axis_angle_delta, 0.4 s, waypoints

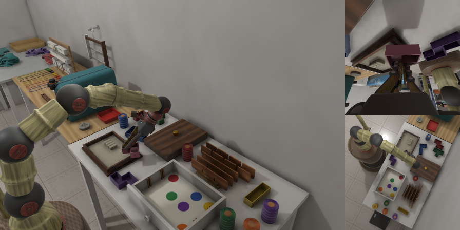R 516 43 96, -53 42 -74, -63 -78 1, 1. Base. Camera -39 -839 880, 60 60 -52, 68 -73 -6

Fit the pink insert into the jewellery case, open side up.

position: 0.3 2.7 0.1; rotation: 0.00 -0.01 -1.00 27.9; gripper: 0.0
base: 0.0 0.0 0.0
